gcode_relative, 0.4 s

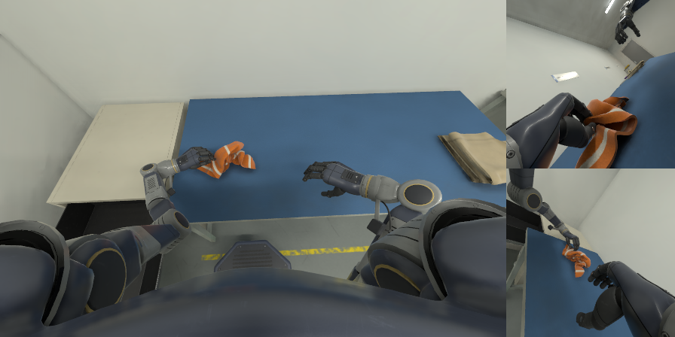R 310 -214 404, 22 26 -94, 61 72 35, 62, tips 15 8 125, 21 85 125, 4 85 125, -13 86 121, -28 88 109. L 515 163 260, 37 -69 -63, -15 62 -77, 0, tips 16 -48 120, 18 -63 126, 4 -56 124, -13 -53 121, -28 -55 109. Base. Head -3 60. Camera 99 -3 904, 49 -3 -87, -5 -100 0

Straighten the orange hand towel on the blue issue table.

T1 G91 G1 X0.0 Y0.0 Z0.0 A0.0 B0.0 C0.0 S62.1
T2 G91 G1 X-0.8 Y0.2 Z29.1 A2.8 B1.7 C1.0 S0.0
T2 M100 (ring) 0.0 1.5 0.0
T2 M100 (little) -0.1 0.9 0.0
